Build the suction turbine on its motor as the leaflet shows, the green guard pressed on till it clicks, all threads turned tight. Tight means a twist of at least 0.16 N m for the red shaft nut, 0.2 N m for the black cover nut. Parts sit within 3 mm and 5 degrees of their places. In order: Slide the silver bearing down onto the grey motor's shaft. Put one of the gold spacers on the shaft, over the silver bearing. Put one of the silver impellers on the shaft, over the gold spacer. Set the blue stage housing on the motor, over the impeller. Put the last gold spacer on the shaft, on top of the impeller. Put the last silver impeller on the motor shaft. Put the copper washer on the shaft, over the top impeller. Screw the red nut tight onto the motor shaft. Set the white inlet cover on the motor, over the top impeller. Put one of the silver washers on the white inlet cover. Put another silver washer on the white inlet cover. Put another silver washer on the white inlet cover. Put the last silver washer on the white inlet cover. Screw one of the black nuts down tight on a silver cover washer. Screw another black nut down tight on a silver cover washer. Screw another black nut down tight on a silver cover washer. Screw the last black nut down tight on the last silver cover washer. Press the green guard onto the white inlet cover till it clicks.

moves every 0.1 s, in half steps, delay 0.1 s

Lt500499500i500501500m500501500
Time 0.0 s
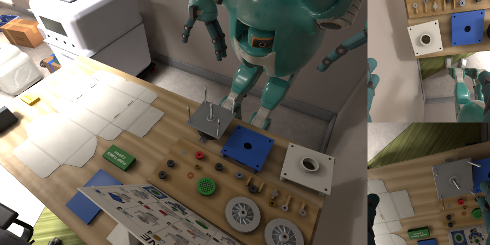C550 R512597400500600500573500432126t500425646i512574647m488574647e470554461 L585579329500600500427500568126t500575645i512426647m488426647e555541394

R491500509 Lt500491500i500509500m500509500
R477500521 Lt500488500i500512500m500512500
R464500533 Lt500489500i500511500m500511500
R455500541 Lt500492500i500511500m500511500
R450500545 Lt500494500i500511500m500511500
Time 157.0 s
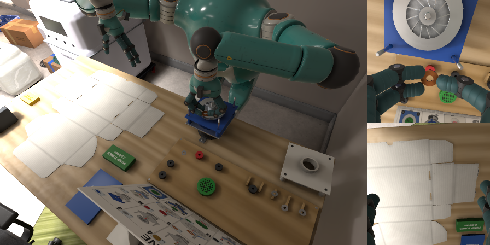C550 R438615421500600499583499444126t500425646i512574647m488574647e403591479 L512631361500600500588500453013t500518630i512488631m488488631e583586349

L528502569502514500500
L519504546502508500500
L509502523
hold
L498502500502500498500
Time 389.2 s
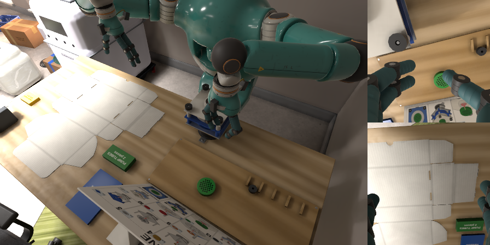C550 R438615421500600499583499444126t500425646i512574647m488574647e403591479 L522630340501600502570501429035t500527645i512475647m488474647e593584351

L534540457500402500500e531502508
L533542459500404500500
L533544461500408500500
L533544461500410500500
L533542459498416500500
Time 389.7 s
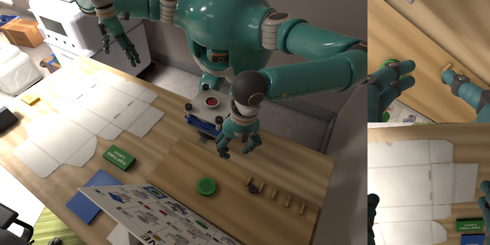C550 R438615421500600499583499444126t500425646i512574647m488574647e403591479 L532641328500600502599499513035t500527645i512475647m488474647e601586352

L533544459498420500500
L533544461500426500500
L533542461500434500500
L529536466500446500500
L524530472500458500500
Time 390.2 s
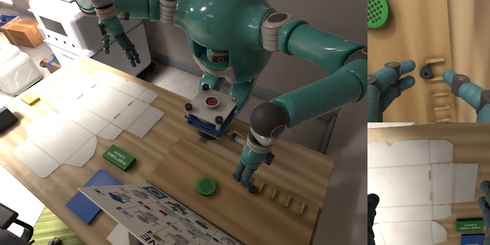C550 R438615421500600499583499444126t500425646i512574647m488574647e403591479 L541653317500600502567499574035t500527645i512475647m488474647e606591353

L517522479500476500500
L510514486
L505508493
hold
hold
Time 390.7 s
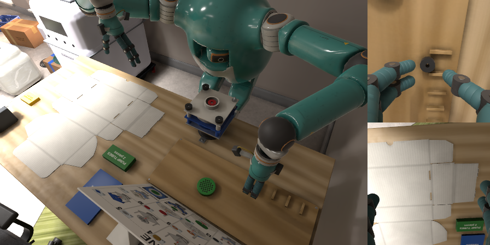C550 R438615421500600499583499444126t500425646i512574647m488574647e403591479 L544658313500600502555498583035t500527645i512475647m488474647e607593353

hold
L500512500
L500526500
L500530500
L500526500
L498520500
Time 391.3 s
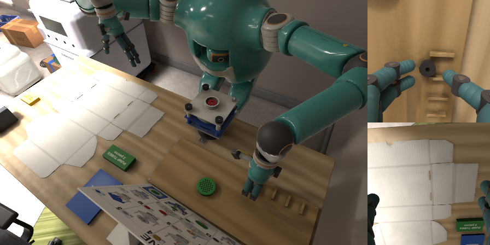C550 R438615421500600499583499444126t500425646i512574647m488574647e403591479 L545662313500600502556498583035t500527645i512475647m488474647e607594352

L498514502t500496500i500505500m500504500
L500508502i500506500m500505500
L500506500t500496500m500505500
Lt500496500i500506500m500505500
Lt500496500i500506500m500505500
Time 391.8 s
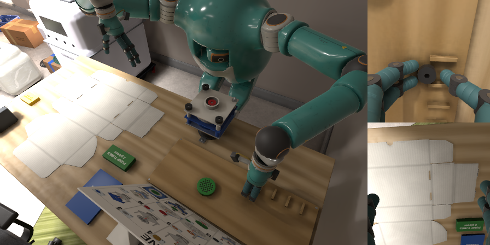C550 R438615421500600499583499444126t500425646i512574647m488574647e403591479 L544666313500600502556498583027t500523645i512480647m488479647e606595352

Lt500496500i500506500m500505500
Lt500496500i500506500m500505500
Lt500501500i500501499m500505500
Lt500498499i500503498m500502499
Lt500491497i500508497m500505498
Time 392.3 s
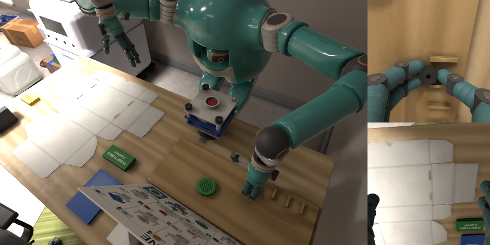C550 R438615421500600499583499444126t500425646i512574647m488574647e403591479 L544666313500600502556498583018t500520646i512485647m488484647e606595352

Lt500484494i500511496m500509496
L500498500t500488495i500509497m500507497
L500488500t500489496m500508497
L500476502500496500500t500490497i500507498m500510497
L499460518500486500500e507476507
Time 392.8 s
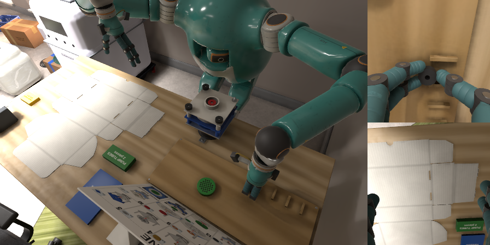C550 R438615421500600499583499444126t500425646i512574647m488574647e403591479 L544665313500600502556498583014t500517644i512488646m488484647e606595352

L495446539500474500500
L492438560500462500500t500488496i500508497m500511496
L491440576500456500500t500487494i500509496m500512495
L491442580500450500500t500485494i500511496m500513495
L491442582502446500500
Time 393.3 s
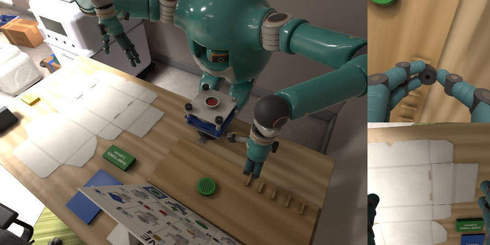C550 R438615421500600499583499444126t500425646i512574647m488574647e403591479 L543650326500600501531499595014t500517645i512488646m488485647e611589355

L489444582502444500500i500510496
L489444582502442500500
L489444582502440500500
L489446582502442500500
L488454587502446500500
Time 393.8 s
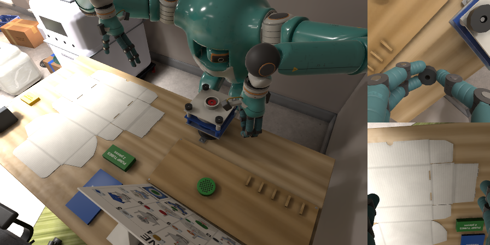C550 R438615421500600499583499444126t500425646i512574647m488574647e403591479 L540634349500600501478499598014t500517645i512488646m488485647e613583358

L489464590500450500500e486474502
L489478590500456500500e482474501
L490490586502462500500e479482497
L491498568502474500500e479486497
L494502545502486500500
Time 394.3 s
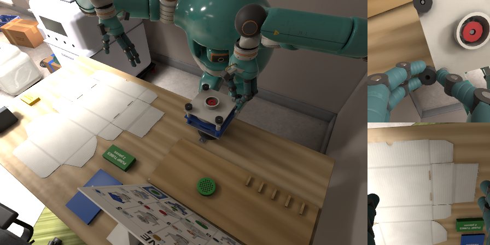C550 R438615421500600499583499444126t500425646i512574647m488574647e403591479 L537626373501600501439500579014t500517645i512488646m488485647e609577358

L497502523
hold
hold
hold
L499506496
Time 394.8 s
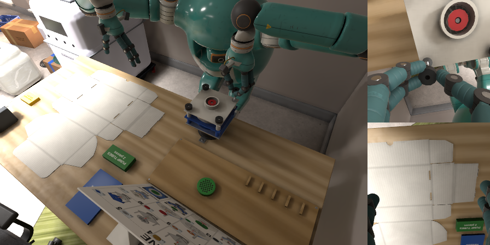C550 R438615421500600499583499444126t500425646i512574647m488574647e403591479 L536626379501600501434500575014t500517645i512488646m488485647e607576358

L499510496i500509497m500514494
L500514498
L500518498
L500516498
L500510500
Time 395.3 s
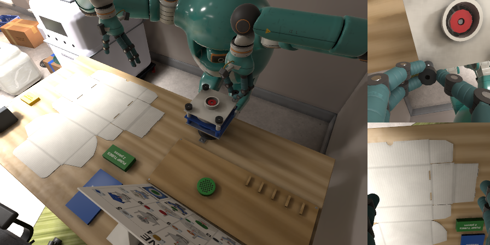C550 R438615421500600499583499444126t500425646i512574647m488574647e403591479 L536629379501600502434500575014t500517645i512488647m488485647e607577358

L500506500t500490496i500506498m500510496
L500506500
L500504500
L500502500
hold
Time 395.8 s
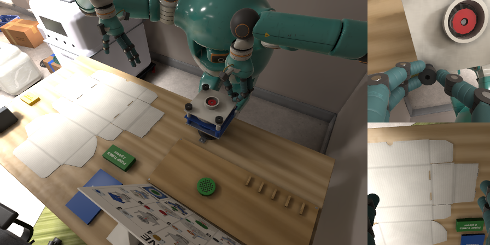C550 R438615421500600499583499444126t500425646i512574647m488574647e403591479 L536631379501600502434500575014t500517645i512488647m488485647e607578357

hold
L500502500
L500506500
L500506500
L500504500
hold
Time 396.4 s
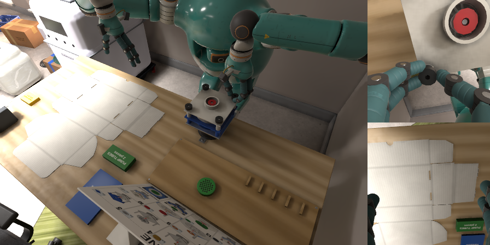C550 R438615421500600499583499444126t500425646i512574647m488574647e403591479 L536632379501600502434500575014t500518645i512488647m488485647e607578357

Lt500489496
Lt500490496
hold
L498500500500506500500t500488495i500507497m500512495
L498500500500544500500t500486495i500508497m500513495
L498500500500584500500t500485494i500509496m500514494
L498500500500602500500t500483493i500511496m500515494
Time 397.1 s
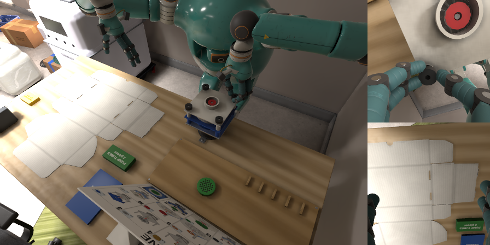C550 R438615421500600499583499444126t500425646i512574647m488574647e403591479 L536632379501600501453499588014t500518645i512488646m488485646e607578357

L500500502500606500500t500481491i500512495m500517492e502500500
L500500502500606500500t500480491i500512495
L500500500500606500500t500483492i500510496m500515493
L500500500500606500500t500481492i500511496m500516493
L500500500500606500500t500480491i500512495m500517493
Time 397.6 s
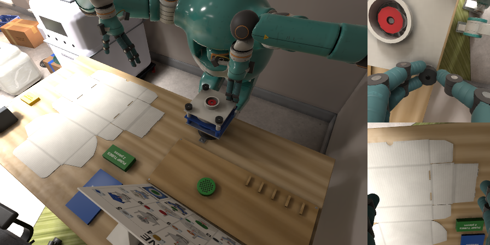C550 R438615421500600499583499444126t500425646i512574647m488574647e403591479 L537632379501600501548499587013t500518645i512488646m488486646e607580356

L500500500500604500500
L500500500500604500500e500502500
L500500500500606500500
L500498500500606500500
L500500500500606500500
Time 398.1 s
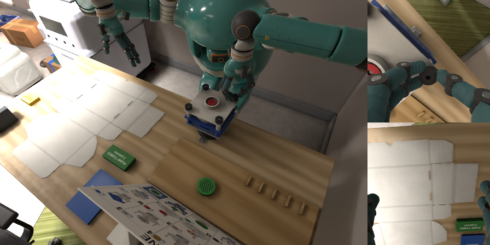C550 R438615421500600499583499444126t500425646i512574647m488574647e403591479 L537633379501600501600499507013t500517645i512488646m488486646e607582356

L500500498500606500500
L500498498500606500500e500506498
L500500498500604500500t500482492i500510496m500514494
L500500498498604500500t500481492i500511496m500515494
L500498498498606500500t500482492m500514494e496504499
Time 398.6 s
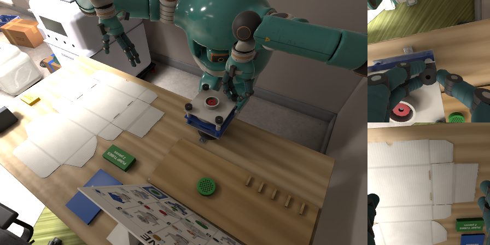C550 R438615421500600499583499444126t500425646i512574647m488574647e403591479 L537633379500600502560501420013t500517645i512488646m488486646e607584355

L500500498500606498500t500485494i500509497m500512495
L500500498500604500500t500486494i500508497
L498500498500604500500m500512495
L498500498498606500500e495506497
L498500498498606500500
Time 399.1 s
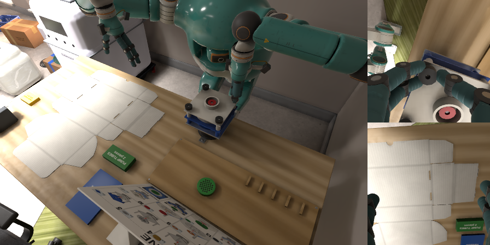C550 R438615421500600499583499444126t500425646i512574647m488574647e403591479 L537633378501600502464502407014t500517645i512488647m488485646e606587354

L498500498500604500500
L498500498500604500500t500484493i500510496m500514494
L498500498500606500500t500490496i500507498m500509497e495508497
L498500500500606500500t500497499i500502499m500503499
L498500500500598500500t500501500i500499500m500499500
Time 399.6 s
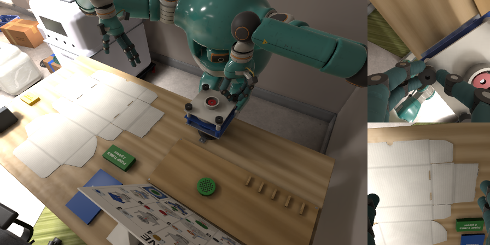C550 R438615421500600499583499444126t500425646i512574647m488574647e403591479 L537633378501600502402501480014t500517645i512487647m488485646e605590353

L498500500500558500500t500502500i500498500m500498500
L500500500500510500500t500503500i500497500m500497500
L500500500500454500500t500504500i500496500m500497500
L502500500500412500500t500504500i500491500m500495500e505488505
L502500500500394500500i500491500
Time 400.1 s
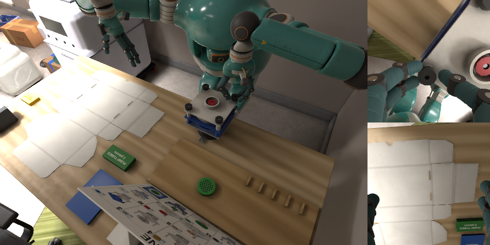C550 R438615421500600499583499444126t500425646i512574647m488574647e403591479 L537633378501600502400501490023t500522645i512483647m488480647e604591352

L502500502500390500500i500495500e507482507
L502500502500390500500m500499500
L502500502500392500500
L500500502500392500500i500501500
L500500502500390500500
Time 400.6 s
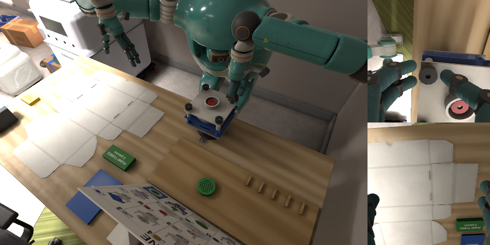C550 R438615421500600499583499444126t500425646i512574647m488574647e403591479 L537633379501600502457502410030t500524645i512476647m488477647e606587354

L501500504500390500500e505486505
L501500504500390500500
L500500502500390500500
L500500500500392500500
L500500502500392500500e505490503
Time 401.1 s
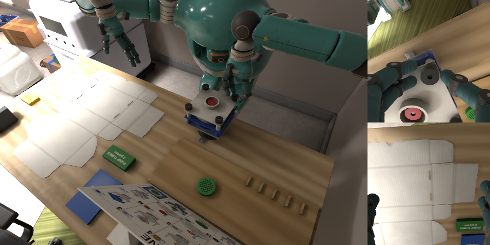C550 R438615421500600499583499444126t500425646i512574647m488574647e403591479 L537633379501600501557501418029t500524645i512477647m488477647e606585355

L498500502500390502500
L498500502500390502500
L498500500500392500500e499486504
L498500500500390500500
L498500500500390500500
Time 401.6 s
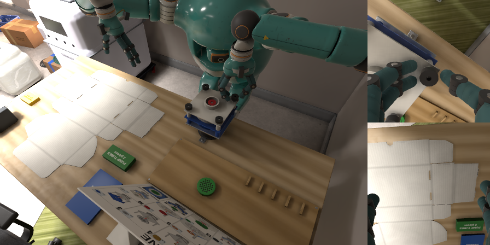C550 R438615421500600499583499444126t500425646i512574647m488574647e403591479 L537633380501600501600499507029t500524645i512477647m488477647e607582356

L498500500502392500500
L498500500500390500500
L498500500500390500500
L498500498500392502500e503490506
L498500498500390502500
